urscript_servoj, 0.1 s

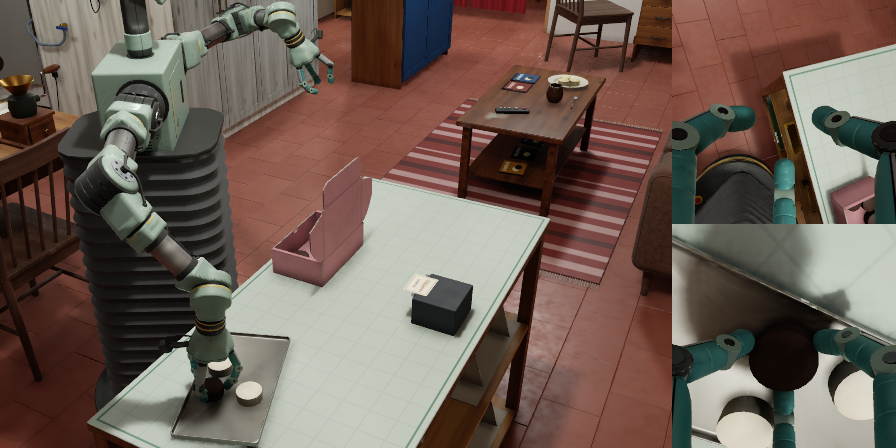R joints -10 95 -39 87 112 -55 -67, 227 -650 29, -10 -3 -99, 26 96 -5, 52, tips 0 -34 146, 29 17 146, -29 17 146. L joints 93 67 -75 127 -146 119 4, 472 347 334, 45 14 -88, 88 -25 41, 50, tips 0 33 147, 29 -17 147, -29 -16 147. Torso joints 414. Base. Camera 476 -1827 1097, 1 86 -50, 100 -2 -1
servoj([-0.1688, 1.6613, -0.6832, 1.5151, 1.9626, -0.9606, -1.1773]) # right
rq_move(162) # right
set_thumb([0.000, -0.034, 0.146]) # right
set_index([0.029, 0.017, 0.146]) # right
set_middle([-0.029, 0.017, 0.146]) # right
servoj([1.6205, 1.1617, -1.3115, 2.2222, -2.5524, 2.0750, 0.0764]) # left
rq_move(166) # left
set_thumb([0.000, 0.033, 0.147]) # left
set_index([0.029, -0.017, 0.147]) # left
set_middle([-0.029, -0.016, 0.147]) # left
set_torso([0.414])
set_base([0.000, 0.000, 0.0000])

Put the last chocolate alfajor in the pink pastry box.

servoj([-0.1672, 1.7014, -0.7007, 1.5369, 1.9940, -0.9442, -1.1895]) # right
rq_move(190) # right
set_thumb([0.000, -0.026, 0.145]) # right
set_index([0.020, 0.012, 0.144]) # right
set_middle([-0.019, 0.010, 0.143]) # right
rq_move(165) # left
set_base([0.000, 0.000, -0.0001])
